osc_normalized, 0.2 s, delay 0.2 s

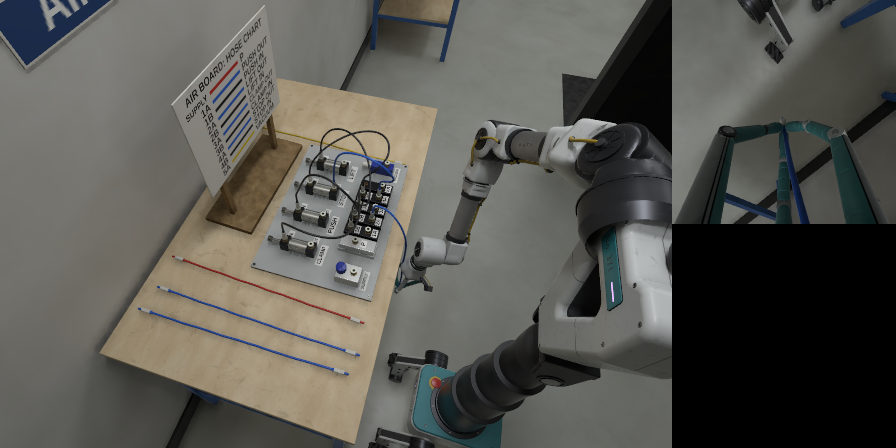R 301 -302 558, 19 0 -98, 95 26 18, 4, tips 0 -9 199, 8 4 200, -7 4 200. Base. Camera 330 331 1841, 18 -53 -83, -95 -31 -1

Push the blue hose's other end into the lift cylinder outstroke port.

[-0.054, -0.009, 0.120, 0.002, 0.001, 0.028, 1.00, 0.000, 0.016, -0.004, -0.018, -0.013, -0.008, 0.019, -0.010, -0.006, 0.000, 0.000, 0.000]
